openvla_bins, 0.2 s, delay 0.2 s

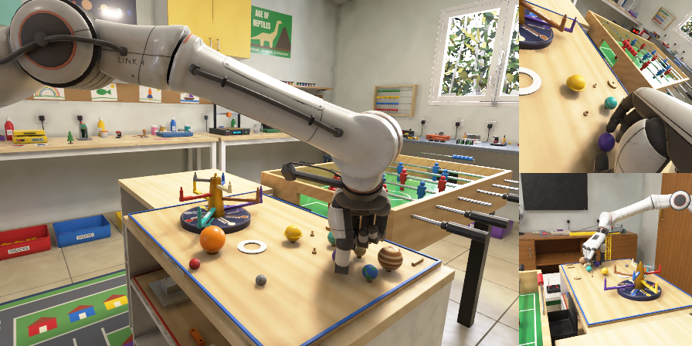R 165 181 628, -2 98 22, 30 -20 93, 24, tips 24 35 155, 24 98 157, 9 61 105, -14 57 93, -30 56 85. Base. Camera 1101, 2 -98 -21

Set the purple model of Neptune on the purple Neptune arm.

128 128 129 128 128 128 30 128 131 128 128 125 128 128 128 128 128 128 128 128 128 128 128 128 128
